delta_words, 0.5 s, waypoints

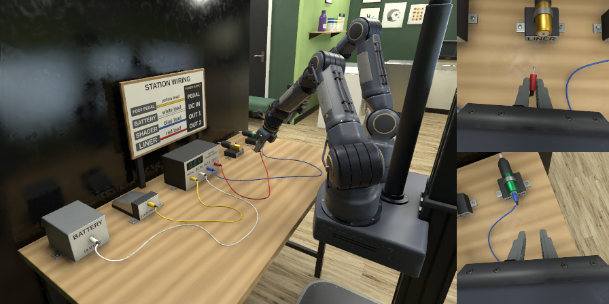R 296 424 1391, -31 88 36, 76 0 65, 24. L 129 505 1214, -35 89 29, 64 0 77, 11. Base. Camera 1398, 0 39 92, 100 1 0

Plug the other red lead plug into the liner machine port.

R right 0 L left 28 down 18 away 49 ccw 5 close 10 B500500500
